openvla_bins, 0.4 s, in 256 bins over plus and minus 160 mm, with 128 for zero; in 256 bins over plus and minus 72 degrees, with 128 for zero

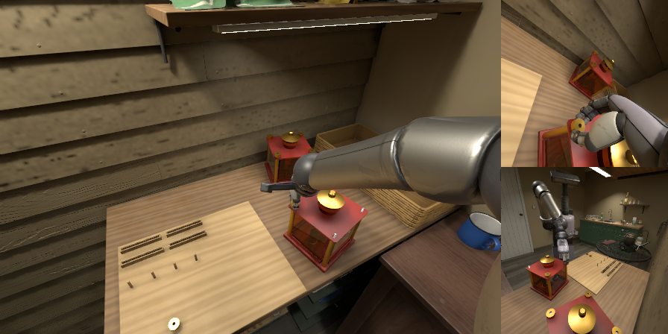R 117 93 594, 0 80 59, 17 -58 79, 16, tips 11 25 104, 20 53 105, 5 54 105, -8 34 49. Base. Camera 593, 0 -79 -61

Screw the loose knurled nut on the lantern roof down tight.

127 128 128 129 185 172 3 128 128 128 128 128 128 128 128 128 128 129 127 128 128 128
